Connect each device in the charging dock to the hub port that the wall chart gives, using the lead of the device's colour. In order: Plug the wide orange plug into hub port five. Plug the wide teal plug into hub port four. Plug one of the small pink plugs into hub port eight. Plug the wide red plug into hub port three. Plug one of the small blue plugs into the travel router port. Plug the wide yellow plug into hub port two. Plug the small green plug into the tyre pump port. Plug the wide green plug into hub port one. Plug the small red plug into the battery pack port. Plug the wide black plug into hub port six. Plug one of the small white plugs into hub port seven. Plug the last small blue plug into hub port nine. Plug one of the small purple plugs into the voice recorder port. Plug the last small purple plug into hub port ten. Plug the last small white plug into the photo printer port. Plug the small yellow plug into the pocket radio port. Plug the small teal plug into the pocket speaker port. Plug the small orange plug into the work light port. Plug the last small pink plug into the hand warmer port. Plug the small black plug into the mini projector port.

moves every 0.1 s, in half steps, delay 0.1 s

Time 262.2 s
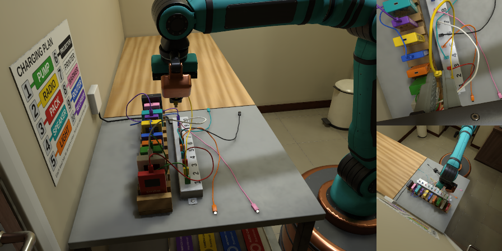C532 R482593432495595530600502509011

R410566562554496503500
R440580542538498502500
R467582525522498502500
R487576513
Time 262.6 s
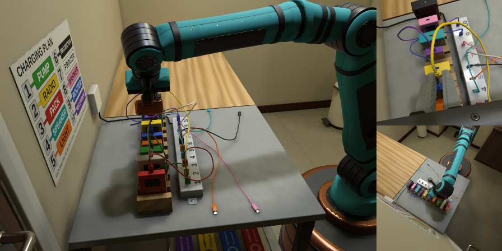C532 R468601441494584555599500510011

R496558504
R500538502
hold
hold
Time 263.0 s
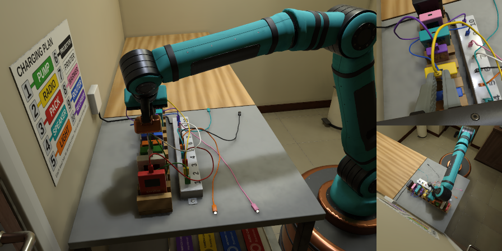C532 R466612443493581558599500511011

hold
hold
R508492505
R513488510
R520490516
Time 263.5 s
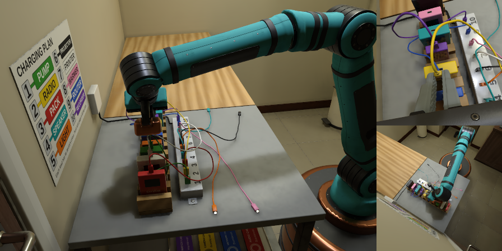C532 R466612443493581558599500511011

R524496521
R518508520
R510516515
R503518508
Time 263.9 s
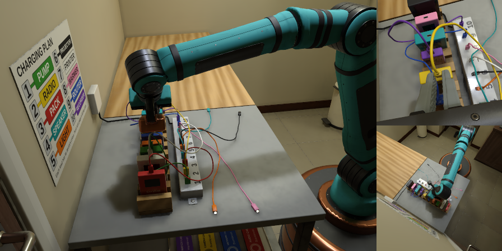C532 R469612446493581558599500511011

R500516504
R492508501
R482502498
R474500497
